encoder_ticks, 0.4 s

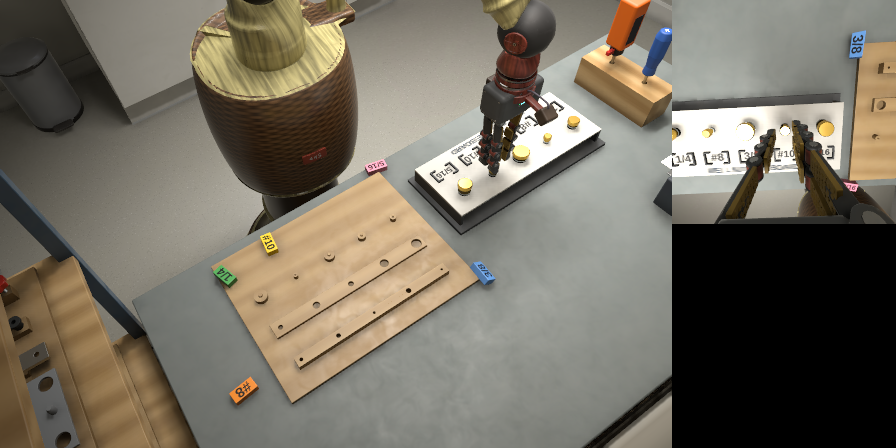R joints -29 14 34 93 0 39 -156, 503 267 101, -1 0 -100, 10 -100 0, 26. Torso joints 261. Base. Camera 1026 -256 891, -55 19 -81, 45 89 -9
1715,2205,2440,3105,2051,2491,268,26,261,0,0,2048

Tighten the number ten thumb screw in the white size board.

1716,2221,2454,3102,2050,2464,179,26,261,0,0,2048
